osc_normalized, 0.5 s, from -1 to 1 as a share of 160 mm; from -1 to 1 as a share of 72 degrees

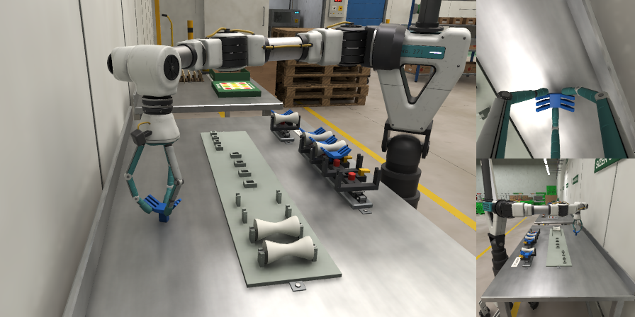R 714 -414 42, 8 2 -100, -27 -96 -4, 38, tips 0 -24 199, 20 10 199, -25 14 200. Base. Camera 1272 65 438, -82 -43 -37, -47 88 2

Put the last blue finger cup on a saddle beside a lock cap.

[-0.143, 0.130, 0.201, 0.001, 0.001, 0.014, 0.76, 0.000, 0.013, -0.003, -0.011, 0.000, -0.003, 0.002, 0.001, 0.001, 0.000, 0.000, 0.000]
